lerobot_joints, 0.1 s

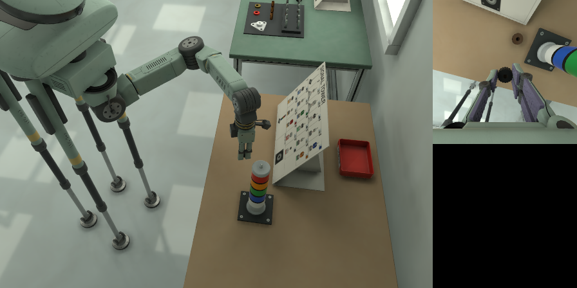R joints -66 99 80 101 79 98 -75, 709 121 152, 0 0 -100, 62 -79 0, 28. Torso joints 617. Base. Camera 1019 -577 1147, -32 53 -78, 87 49 -2
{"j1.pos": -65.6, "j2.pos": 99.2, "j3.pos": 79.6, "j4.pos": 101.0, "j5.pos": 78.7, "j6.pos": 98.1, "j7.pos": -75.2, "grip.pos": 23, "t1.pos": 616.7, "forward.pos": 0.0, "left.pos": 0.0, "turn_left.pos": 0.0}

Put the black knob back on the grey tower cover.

{"j1.pos": -62.4, "j2.pos": 106.6, "j3.pos": 79.0, "j4.pos": 94.6, "j5.pos": 72.2, "j6.pos": 98.9, "j7.pos": -92.4, "grip.pos": 18, "t1.pos": 615.8, "forward.pos": -0.2, "left.pos": -0.1, "turn_left.pos": 0.0}
